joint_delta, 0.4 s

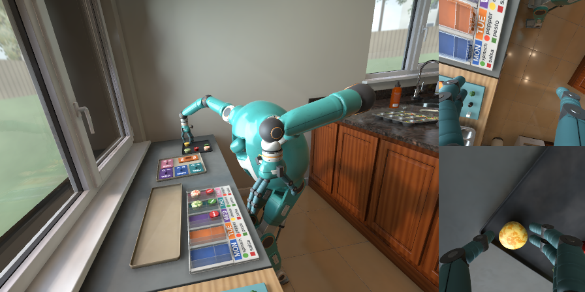R joints 61 107 -89 54 140 -64 -172, 288 -768 38, 0 3 -100, -53 85 3, 58, tips 0 -38 145, 12 37 146, -12 37 147. L joints 90 143 -73 130 -66 79 -168, 252 483 192, -1 2 -100, -100 -5 1, 126, tips 0 83 141, 12 -82 142, -12 -82 142. Torso joints 410. Base. Camera 582 982 604, -29 -89 -34, -93 34 -9

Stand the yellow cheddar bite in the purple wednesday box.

R496496499501503507500488t500505500i500490500m500490500 Lt500500501i500499500m500499500 B500500500
